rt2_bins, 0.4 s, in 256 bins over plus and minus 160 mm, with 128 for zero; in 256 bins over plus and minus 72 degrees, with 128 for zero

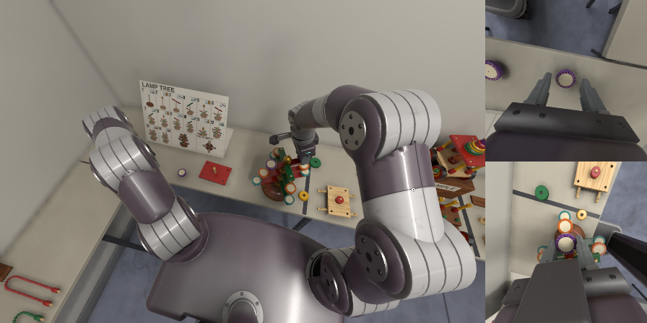R 428 -93 248, 10 -22 -97, -90 -44 0, 39. L 341 551 40, 0 -1 -100, -1 100 -1, 56. Base. Camera 6 19 863, 49 13 -86, 25 -97 0

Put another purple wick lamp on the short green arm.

0 128 128 118 128 128 128 176 129 128 112 129 128 128 169 128 128 128
